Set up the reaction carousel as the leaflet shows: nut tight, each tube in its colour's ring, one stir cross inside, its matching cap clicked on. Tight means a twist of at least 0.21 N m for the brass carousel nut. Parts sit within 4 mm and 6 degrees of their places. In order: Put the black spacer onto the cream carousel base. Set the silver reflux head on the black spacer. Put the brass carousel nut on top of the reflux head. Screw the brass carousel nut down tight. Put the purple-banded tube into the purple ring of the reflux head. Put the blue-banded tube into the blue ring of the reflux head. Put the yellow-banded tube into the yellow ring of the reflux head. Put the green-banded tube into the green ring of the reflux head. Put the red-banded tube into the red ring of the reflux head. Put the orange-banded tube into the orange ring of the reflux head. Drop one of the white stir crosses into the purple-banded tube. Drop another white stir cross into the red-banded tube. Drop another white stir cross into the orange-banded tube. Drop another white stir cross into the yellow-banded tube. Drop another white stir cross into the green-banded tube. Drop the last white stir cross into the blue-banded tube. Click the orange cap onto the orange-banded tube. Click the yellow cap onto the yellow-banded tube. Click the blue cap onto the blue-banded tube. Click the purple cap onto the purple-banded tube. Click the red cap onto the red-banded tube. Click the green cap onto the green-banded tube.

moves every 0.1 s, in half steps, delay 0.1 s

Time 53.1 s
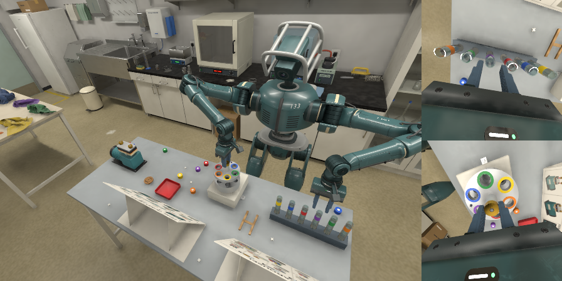C539 R504682426500600500443500418028e464603486 L593693367491598485413500550036e671622387

hold
R500500498
R500500498500494500500
R500500500500456500500
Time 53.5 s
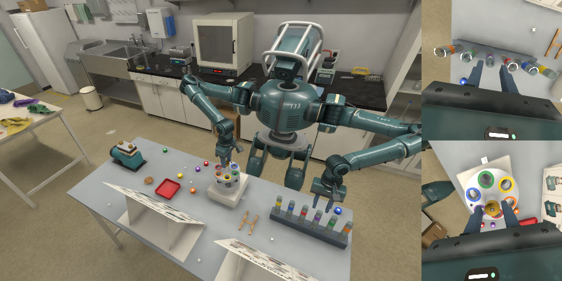C539 R504682427500600500443500418040e464604486 L593693367491598485413500550036e671622387

R500500500500418500500
R500500500500400500500e494514500
R500500500502396500500
R500500500502396500500
